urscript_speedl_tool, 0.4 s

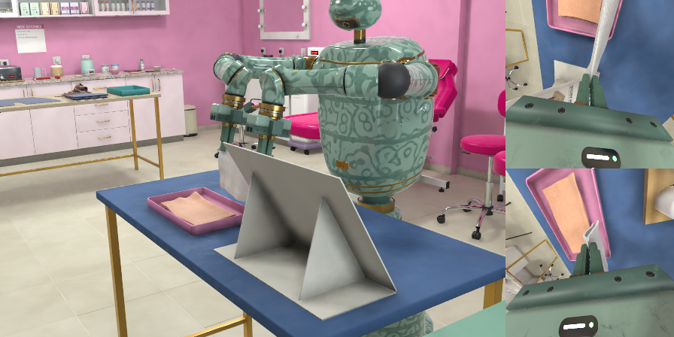R -90 339 1616, -20 97 -15, 85 25 46, 4. L 15 343 1433, -20 97 -12, 85 23 48, 4. Base. Camera 527, -1 24 97, 100 3 0

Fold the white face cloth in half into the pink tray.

speedl(in_tool([0.138, -0.176, 0.061, 0.23, -0.04, -0.08]), a=5) # right
rq_move(251) # right
speedl(in_tool([0.139, -0.162, 0.063, 0.25, -0.04, -0.04]), a=5) # left
rq_move(255) # left
set_base([0.000, 0.000, 0.000])
